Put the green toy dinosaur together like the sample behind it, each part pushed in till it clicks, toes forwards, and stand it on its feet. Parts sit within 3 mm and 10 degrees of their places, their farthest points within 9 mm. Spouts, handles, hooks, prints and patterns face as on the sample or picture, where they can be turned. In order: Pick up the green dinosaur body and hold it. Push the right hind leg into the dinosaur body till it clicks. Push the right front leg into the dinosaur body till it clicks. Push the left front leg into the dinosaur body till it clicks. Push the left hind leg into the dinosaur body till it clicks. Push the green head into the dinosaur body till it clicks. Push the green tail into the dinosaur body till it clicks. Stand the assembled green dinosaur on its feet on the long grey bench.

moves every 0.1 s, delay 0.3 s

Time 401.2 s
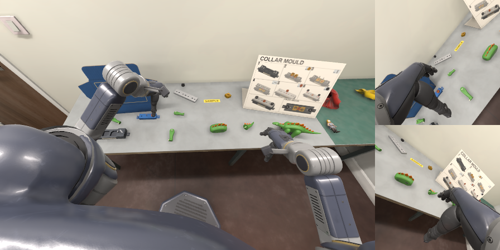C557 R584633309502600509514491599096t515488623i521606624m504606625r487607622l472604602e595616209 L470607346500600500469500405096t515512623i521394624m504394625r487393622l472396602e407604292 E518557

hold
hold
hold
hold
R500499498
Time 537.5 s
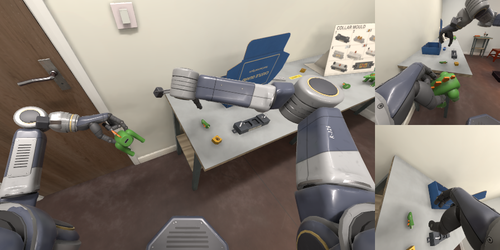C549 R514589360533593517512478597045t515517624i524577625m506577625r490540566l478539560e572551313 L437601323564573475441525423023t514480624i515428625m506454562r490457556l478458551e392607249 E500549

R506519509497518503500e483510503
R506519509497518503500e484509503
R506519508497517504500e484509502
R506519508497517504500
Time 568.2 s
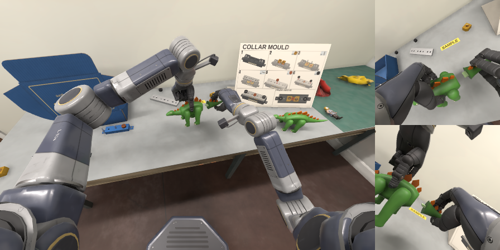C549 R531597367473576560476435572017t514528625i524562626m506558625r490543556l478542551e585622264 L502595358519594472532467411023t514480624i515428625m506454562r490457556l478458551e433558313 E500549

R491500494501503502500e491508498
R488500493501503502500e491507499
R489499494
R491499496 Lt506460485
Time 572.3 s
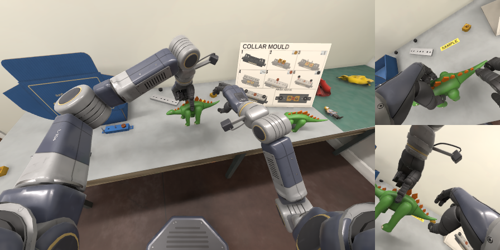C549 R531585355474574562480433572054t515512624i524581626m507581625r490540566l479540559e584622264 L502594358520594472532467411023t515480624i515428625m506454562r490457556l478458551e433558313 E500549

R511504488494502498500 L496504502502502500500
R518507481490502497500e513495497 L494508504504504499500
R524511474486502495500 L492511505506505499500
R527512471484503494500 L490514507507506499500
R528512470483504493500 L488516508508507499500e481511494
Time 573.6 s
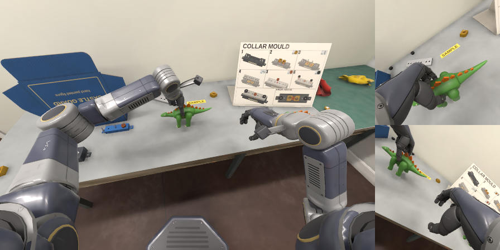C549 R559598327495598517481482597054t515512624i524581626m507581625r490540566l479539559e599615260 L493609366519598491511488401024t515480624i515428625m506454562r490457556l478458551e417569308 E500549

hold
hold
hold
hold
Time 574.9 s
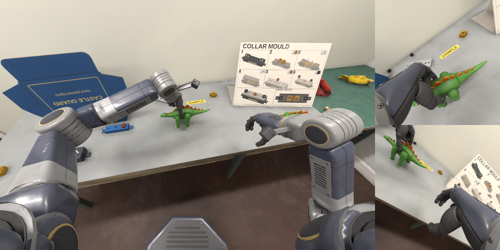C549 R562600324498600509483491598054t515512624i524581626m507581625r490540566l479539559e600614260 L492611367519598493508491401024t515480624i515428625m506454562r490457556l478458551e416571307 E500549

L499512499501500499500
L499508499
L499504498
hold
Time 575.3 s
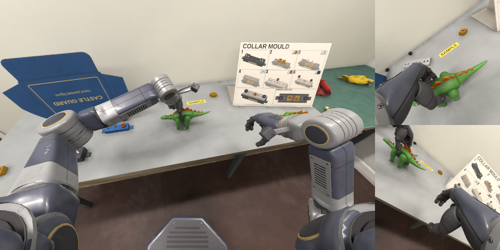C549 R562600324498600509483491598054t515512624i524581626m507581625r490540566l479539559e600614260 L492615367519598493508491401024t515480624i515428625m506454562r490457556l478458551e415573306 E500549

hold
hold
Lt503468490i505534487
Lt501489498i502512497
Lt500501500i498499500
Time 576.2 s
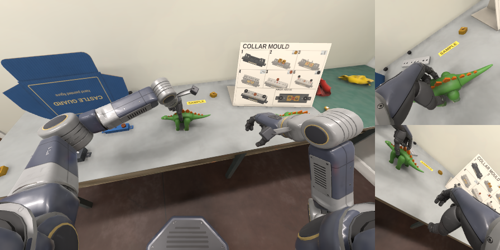C549 R562600324498600509483491598054t515512624i524581626m507581625r490540566l479539559e600614260 L492617367520598493508491401025t515481624i517427625m506454562r490457556l478458551e415575306 E500549

Lt500515500i499484500m500501506r500501504l500501503
L500500499t500511500i500489500m500501505r500502507l501502506
Lm500502506
Lm500501507r500500504l500500503
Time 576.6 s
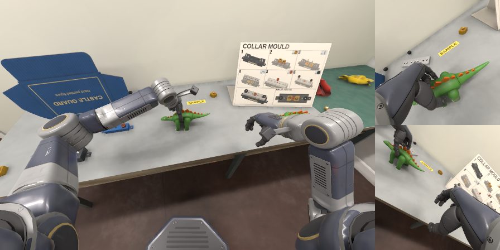C549 R562600324498600509483491598054t515512624i524581626m507581625r490540566l479539559e600614260 L492617367520598493508492401033t515486624i515421625m506455563r490457556l478458551e415575305 E500549

L499497499t500499500m500501507r500500502l500500502e500495501
L499493499m500499506r500500502l500500502
L499487499m500499502l501501502
L500480499m500499499r500500502
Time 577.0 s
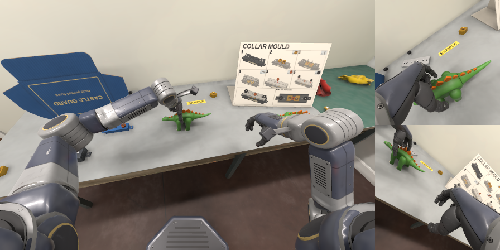C549 R562600324498600509483491598054t515512624i524581626m507581625r490540566l479539559e600614260 L492617367520598493508492401048t515497624i515410625m506457571r490459563l478460557e415575306 E500549

L500473499m500500498r500501501
L500467499
L500464499e503480504
Re503498499 L500465499e503479504
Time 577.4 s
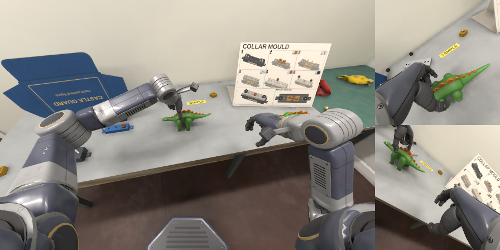C549 R562601324498600509483491598054t515512624i524581626m507581625r490540566l479539559e600614260 L492612367520598493508492401048t515496624i515410625m506456576r490459565l479461559e415572306 E500549

L499473499e503483503
L499482499e503491502
L499490500
hold
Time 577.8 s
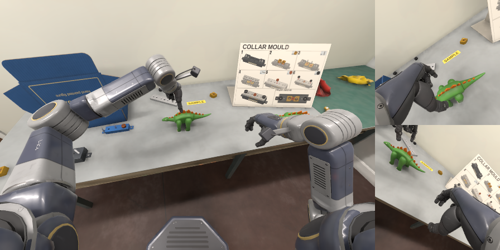C549 R562601324498600509483491598054t515512624i524581626m507581625r490540566l479539559e600614259 L492597367520598494508492401048t515496624i515410625m506456574r490460566l479461559e416564308 E500549

hold
hold
hold
hold
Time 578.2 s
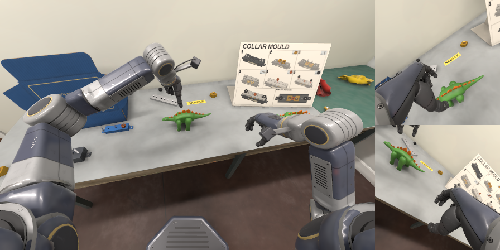C549 R562601324498600509483491598054t515512624i524581626m507581625r490540566l479539559e601613259 L492592367520598493508491401048t515496624i515410625m506456574r490460566l479461559e416561308 E500549

hold
hold
hold
hold
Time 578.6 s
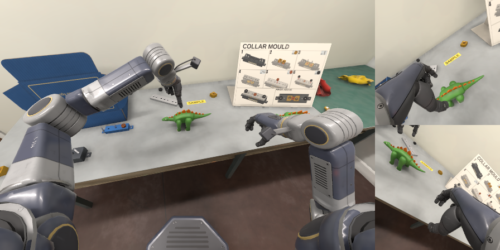C549 R562601324498600509483491598054t515512624i524581626m507581625r490540566l479539559e601613259 L492592367520598493508492401048t515496624i515410625m506456574r490460566l479461559e416561308 E500549

hold
hold
hold
hold
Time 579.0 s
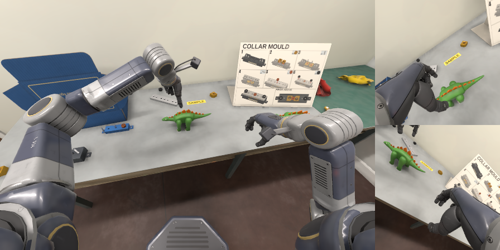C549 R562601324498600509483491598054t515512624i524581626m507581625r490540566l479539559e601613259 L492592367520598493508492401048t515496624i515410625m506456574r490460566l479461559e416561308 E500549

done
